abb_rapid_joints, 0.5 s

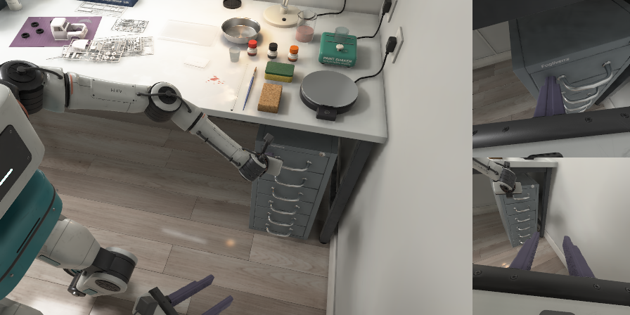R joints 71 45 -95 109 -144 19 38, 534 3 755, 51 72 -46, 82 -57 1, 50. L joints 64 33 -102 43 40 -70 117, 577 559 575, 13 76 -64, 98 -18 0, 0. Torso joints 202. Camera 622 -252 1519, -13 63 -76, 98 21 1
T_ROB_R: MoveAbsJ [70.5,44.5,-94.6,108.7,-144.0,18.9,38.3], vmax, fine, tool0;
T_ROB_R: g_MoveTo 50.1;
T_ROB_L: MoveAbsJ [64.4,32.7,-102.3,42.7,39.6,-70.0,117.3], vmax, fine, tool0;
T_ROB_L: g_MoveTo 0.0;
Set_torso [202.3];

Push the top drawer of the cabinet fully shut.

T_ROB_R: MoveAbsJ [70.6,44.4,-94.6,108.6,-143.9,18.9,38.3], vmax, fine, tool0;
T_ROB_L: MoveAbsJ [64.0,32.7,-101.9,40.5,39.8,-68.3,115.8], vmax, fine, tool0;
T_ROB_L: g_MoveTo 0.2;
